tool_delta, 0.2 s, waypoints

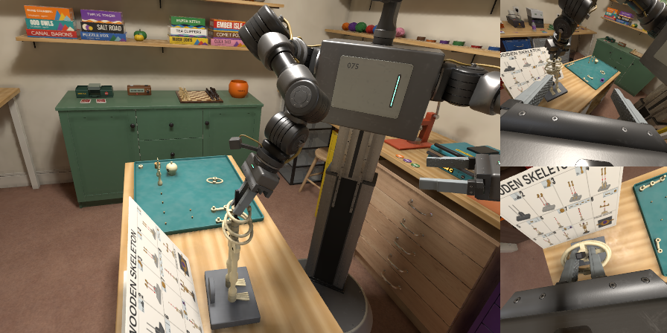R 2 411 595, -45 88 -10, -23 0 97, 19. L 384 259 538, -80 28 54, 56 0 83, 110. Base. Camera 726, 3 45 89, 100 -8 0

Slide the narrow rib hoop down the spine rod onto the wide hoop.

R491500515500500500491 L500501500 B500500500
